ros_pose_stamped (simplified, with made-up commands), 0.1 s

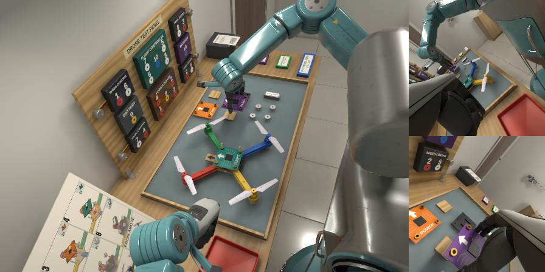R 553 -288 113, 1 -1 -100, 11 -99 2, 77, tips 15 0 125, 21 91 126, 4 92 125. L 396 194 182, 0 0 -100, -8 100 0, 0, tips 21 -44 80, 17 -47 124, 6 -43 74. Base. Camera 234 378 778, 38 -54 -75, -88 -47 -11
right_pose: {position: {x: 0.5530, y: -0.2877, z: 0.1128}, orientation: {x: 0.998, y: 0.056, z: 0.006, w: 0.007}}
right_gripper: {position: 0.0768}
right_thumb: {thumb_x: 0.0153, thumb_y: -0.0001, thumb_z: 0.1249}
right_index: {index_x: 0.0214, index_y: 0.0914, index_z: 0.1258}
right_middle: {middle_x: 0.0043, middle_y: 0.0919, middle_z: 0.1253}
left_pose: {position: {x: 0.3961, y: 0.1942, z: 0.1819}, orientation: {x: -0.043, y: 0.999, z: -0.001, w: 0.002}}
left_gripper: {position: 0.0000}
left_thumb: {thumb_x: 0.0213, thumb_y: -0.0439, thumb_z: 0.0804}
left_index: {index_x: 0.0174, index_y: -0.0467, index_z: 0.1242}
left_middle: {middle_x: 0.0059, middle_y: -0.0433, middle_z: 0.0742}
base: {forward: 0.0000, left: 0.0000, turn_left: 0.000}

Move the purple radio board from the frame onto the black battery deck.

right_pose: {position: {x: 0.5733, y: -0.3460, z: 0.1138}, orientation: {x: 0.999, y: 0.052, z: 0.010, w: 0.009}}
right_gripper: {position: 0.0618}
right_thumb: {thumb_x: 0.0153, thumb_y: 0.0044, thumb_z: 0.1254}
right_index: {index_x: 0.0213, index_y: 0.0884, index_z: 0.1254}
right_middle: {middle_x: 0.0043, middle_y: 0.0900, middle_z: 0.1253}
left_pose: {position: {x: 0.3962, y: 0.1943, z: 0.1824}, orientation: {x: -0.042, y: 0.999, z: -0.001, w: 0.003}}
left_thumb: {thumb_x: 0.0219, thumb_y: -0.0436, thumb_z: 0.0798}
left_index: {index_x: 0.0167, index_y: -0.0480, index_z: 0.1249}
left_middle: {middle_x: 0.0059, middle_y: -0.0433, middle_z: 0.0741}
base: {forward: 0.0001, left: 0.0000, turn_left: 0.000}
